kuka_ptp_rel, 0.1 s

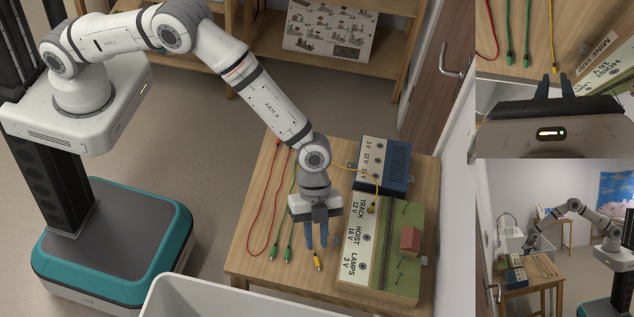R joints 10 53 78 -35 36 -103, 745 -201 55, 23 -39 -89, 87 49 1, 22. Torso joints 549. Base. Camera 791 -867 1175, -20 58 -79, 94 33 0

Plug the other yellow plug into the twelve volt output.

PTP_REL {A1 0.33, A2 1.40, A3 -1.04, A4 -0.22, A5 -0.44, A6 0.01}
